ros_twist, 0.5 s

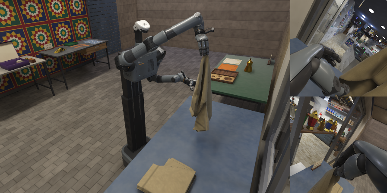R 629 78 712, 37 -17 -91, 54 -76 37, 0, tips 16 40 124, 24 54 126, 6 51 127, -13 48 120. L 498 224 350, 74 -62 -26, -64 -76 0, 62, tips 17 -7 124, 27 -86 125, 6 -86 125, -16 -86 121. Base. Camera 1268 -963 1071, -67 55 -49, 65 76 -5

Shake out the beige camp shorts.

right_twist: {linear: {x: 0.000, y: 0.000, z: 0.000}, angular: {x: 0.00, y: 0.00, z: 0.00}}
right_gripper: {position: 0.000}
right_thumb: {thumb_x: 0.000, thumb_y: 0.000, thumb_z: 0.000}
right_index: {index_x: 0.000, index_y: 0.000, index_z: 0.000}
right_middle: {middle_x: 0.000, middle_y: 0.000, middle_z: 0.000}
right_ring: {ring_x: 0.000, ring_y: 0.000, ring_z: 0.000}
left_twist: {linear: {x: 0.000, y: 0.000, z: 0.000}, angular: {x: 0.00, y: 0.00, z: 0.00}}
left_gripper: {position: 0.063}
left_thumb: {thumb_x: 0.000, thumb_y: 0.000, thumb_z: 0.000}
left_index: {index_x: 0.000, index_y: 0.000, index_z: 0.000}
left_middle: {middle_x: 0.000, middle_y: 0.000, middle_z: 0.000}
left_ring: {ring_x: 0.000, ring_y: 0.000, ring_z: 0.000}
cmd_vel: {linear: {x: 0.000, y: 0.000}, angular: {z: 0.000}}
